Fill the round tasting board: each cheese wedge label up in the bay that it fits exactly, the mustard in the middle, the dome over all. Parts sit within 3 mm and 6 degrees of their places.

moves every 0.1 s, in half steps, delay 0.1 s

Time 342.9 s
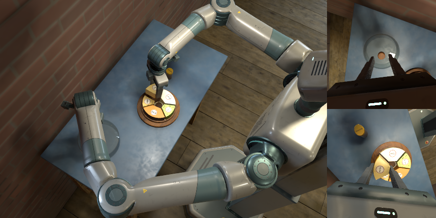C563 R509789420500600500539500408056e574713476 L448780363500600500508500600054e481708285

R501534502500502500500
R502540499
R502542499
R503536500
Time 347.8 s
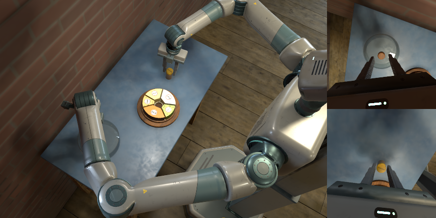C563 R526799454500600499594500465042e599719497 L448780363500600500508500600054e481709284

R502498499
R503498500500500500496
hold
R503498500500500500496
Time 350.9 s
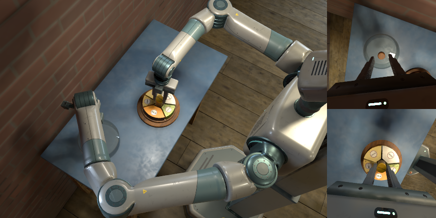C563 R514790409500600500594500466035e570713472 L448780363500600500508500600054e481709285

R503526500
R503518500
R503512500
hold
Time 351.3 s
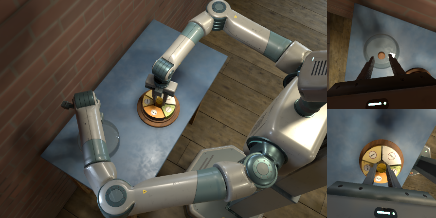C563 R514795409500600500594500466035e570716472 L448780363500600500508500600054e481709284

hold
hold
R503500500500500500513
hold
hold
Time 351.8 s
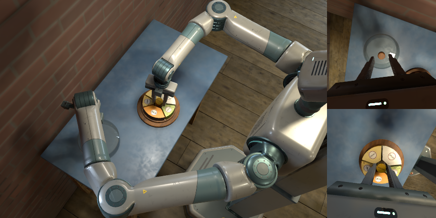C563 R514796409500600500594500466048e570717471 L448780363500600500508500600054e481709285

hold
R503494500 L503502500
R503486500 L503510500500502500500
R505468504 L503522500
R510442507 L503534500
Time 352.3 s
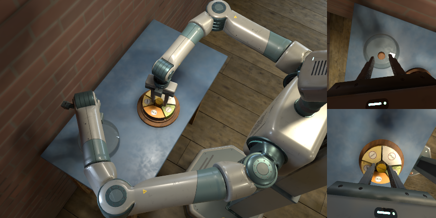C563 R514795409500600500594500466048e570717471 L448781363500600500508500600054e481709285

R522420524 L503538500
R541406547 L504538499
R562408573 L504530499500500500493
R579420593 L504522502
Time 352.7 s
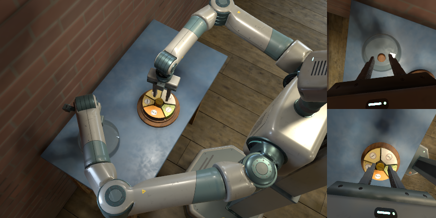C563 R516784412500600500594500466048e573710475 L448787363500600500509500600054e481712285

R588442607 L504514502500500500493
R591466610
R592486611e611492583 L502502499498500501493
R593498610
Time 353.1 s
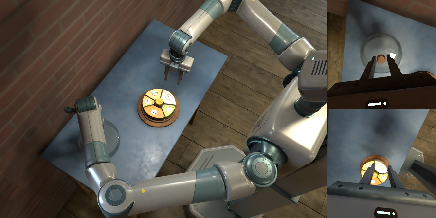C563 R529773428499600500594501466048e589704489 L448791364500600500509500600040e481714285

R593504610 L502500499500500500493
R595510612 L503498500
R589514608
R581516597
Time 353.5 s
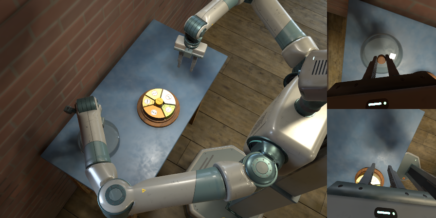C563 R542774444500600500594500466048e609704502 L448791363500600500509500600031e481714285

R565514577 L503498500500500500493
R543510550 L503498500500500500504
R524506527e531498510
Re510498503
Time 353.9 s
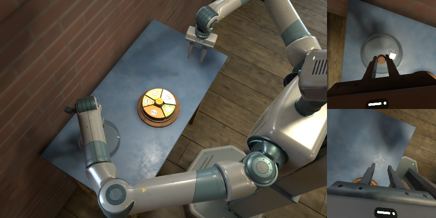C563 R556776460500600500594500466048e626707508 L448791364500600500509500600031e481714285

R505498504
hold
hold
hold
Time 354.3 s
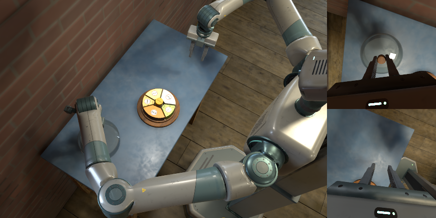C563 R557777462500600500594500466048e628707509 L448791364500600500509500600031e481714285

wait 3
L507490503
L517480510
L540454525
L566428544
L591406563
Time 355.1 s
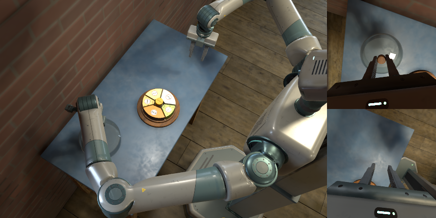C563 R557777462500600500594500466048e628707509 L450789365501600500509500600031e480713286

L607398574e495448548
L616404580
L619416580
L620442579
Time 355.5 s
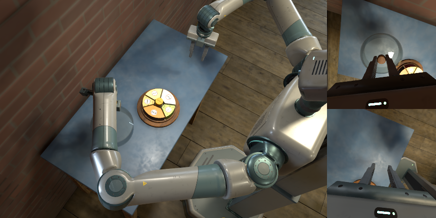C563 R557777462500600500594500466048e628707509 L466773376500600500509500600031e480705292

L620466579
L619490580e497486586
L620504582e500490596
L620516582e502498599
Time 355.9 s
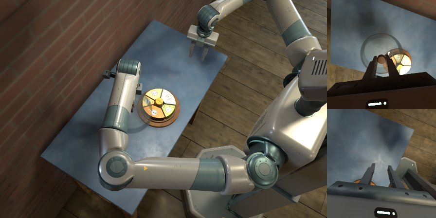C563 R557777462500600500594500466048e628707509 L485766389500600499509501600031e479700305

L619526580e506506604
L608532573
L597530564
L569520544
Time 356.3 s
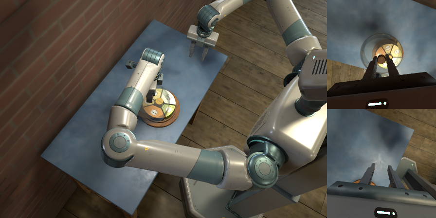C563 R557777462500600500594500466048e628707509 L504770402500600499509501600031e480700321

L543512526
L520504510
hold
hold
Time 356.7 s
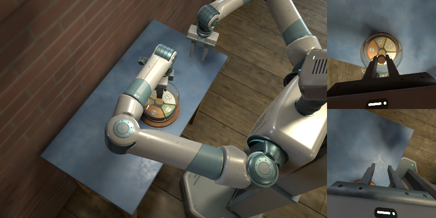C563 R557777462500600500594500466048e628707509 L514773409500600499509501600031e482702330

hold
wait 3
L501498494
hold
hold
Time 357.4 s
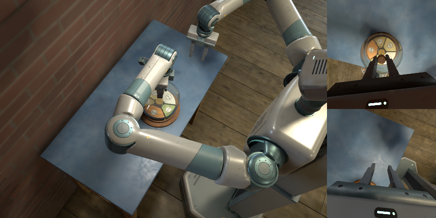C563 R557777462500600500594500466048e628707509 L514774409500600499509500600031e482702330

hold
hold
L502504499
L502512499501500502500
L502524499
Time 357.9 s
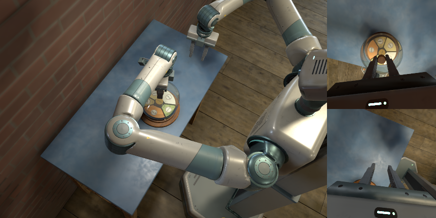C563 R557777462500600500594500466048e628707509 L514774408500600499509500600031e482702330

L502532499
L500538500
L500540500
L502538499
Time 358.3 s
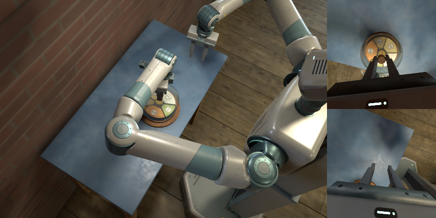C563 R557777462500600500594500466048e628707509 L514780409500600500509500600031e481705331

L500532497
L502524496
L500518497
L502510499
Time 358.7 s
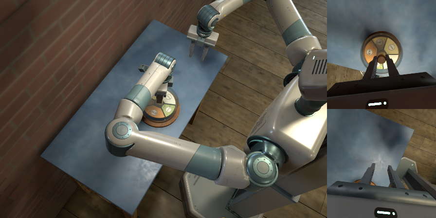C563 R557777462500600500594500466048e628707509 L514786409500600500509500600031e481709331

L502504499
hold
hold
L503500498500500500517
hold
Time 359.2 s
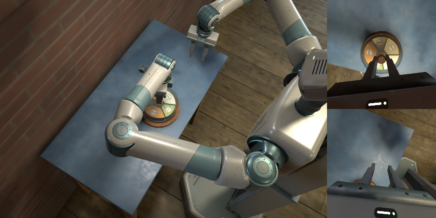C563 R557777462500600500594500466048e628707509 L514787409500600500509500600031e481710331

L500500497
hold
L500494497
L500488497
L502468499
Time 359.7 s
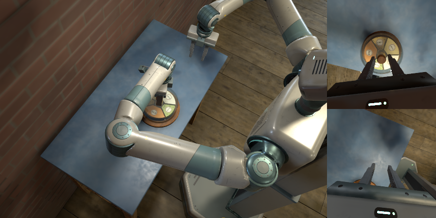C563 R557777462500600500594500466048e628707509 L514787409500600500509500600048e481710331

L502444499e502464499
L499420491e501450487
L493406480e501442477
L484400457
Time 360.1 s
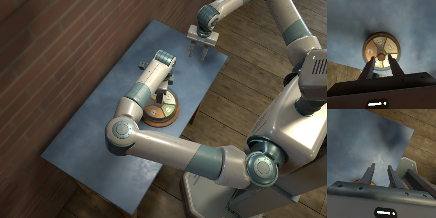C563 R557777462500600500594500466048e628707509 L514781409500600500509500600048e481705330

L473400431
L465416410502500499540
L462440399502500499540
L469466412500500500540
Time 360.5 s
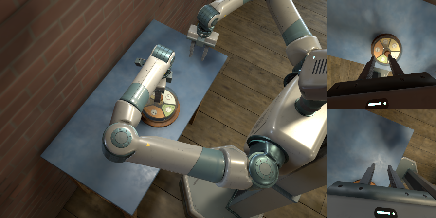C563 R557777462500600500594500466048e628707509 L510764400500600500509500600048e481696320

L477484437500500500512
L488494467
hold
hold
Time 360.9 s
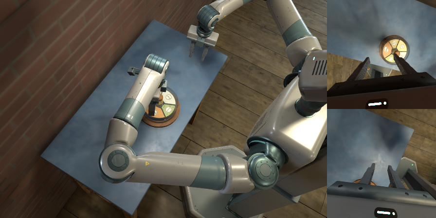C563 R557777462500600500594500466048e628707509 L505759388500600501509499600090e480696306

hold
hold
hold
hold
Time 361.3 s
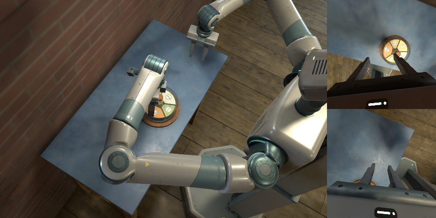C563 R557777462500600500594500466048e628707509 L505760388500600501509499600090e480696306

hold
hold
hold
hold
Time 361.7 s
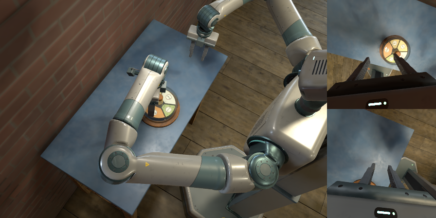C563 R557777462500600500594500466048e628707509 L505760388500600501509499600090e480696306

done
